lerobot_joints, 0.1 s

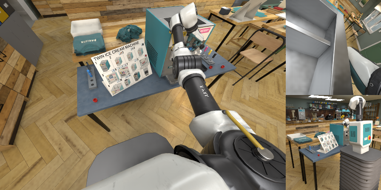R joints 78 22 32 -31 -98 77, 586 -565 998, 2 -2 -100, -25 -97 1, 19, tips 15 29 125, 25 62 125, 6 64 125, -10 43 56, -22 42 51. Torso joints 278. Base. Head -20 52. Camera 106 -30 1363, 51 -21 -84, -34 -94 3
{"j1.pos": 77.8, "j2.pos": 22.4, "j3.pos": 32.5, "j4.pos": -31.1, "j5.pos": -98.3, "j6.pos": 76.9, "grip.pos": 20, "thumb_x.pos": 14.8, "thumb_y.pos": 28.9, "thumb_z.pos": 124.7, "index_x.pos": 24.8, "index_y.pos": 61.7, "index_z.pos": 125.3, "middle_x.pos": 6.2, "middle_y.pos": 63.8, "middle_z.pos": 124.9, "ring_x.pos": -10.0, "ring_y.pos": 42.8, "ring_z.pos": 56.0, "little_x.pos": -21.8, "little_y.pos": 41.6, "little_z.pos": 51.0, "t1.pos": 278.0, "forward.pos": 0.0, "left.pos": 0.0, "turn_left.pos": 0.0, "pan.pos": -20.0, "tilt.pos": 51.7}

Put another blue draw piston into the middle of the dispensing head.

{"j1.pos": 78.1, "j2.pos": 22.3, "j3.pos": 32.7, "j4.pos": -31.3, "j5.pos": -98.7, "j6.pos": 76.7, "grip.pos": 36, "thumb_x.pos": 14.8, "thumb_y.pos": 21.8, "thumb_z.pos": 124.8, "index_x.pos": 24.4, "index_y.pos": 71.2, "index_z.pos": 125.4, "middle_x.pos": 6.2, "middle_y.pos": 72.1, "middle_z.pos": 125.1, "ring_x.pos": -10.0, "ring_y.pos": 40.2, "ring_z.pos": 60.7, "little_x.pos": -20.8, "little_y.pos": 39.0, "little_z.pos": 55.1, "t1.pos": 278.1, "forward.pos": -0.1, "left.pos": -0.1, "turn_left.pos": 0.0, "pan.pos": -20.0, "tilt.pos": 51.7}
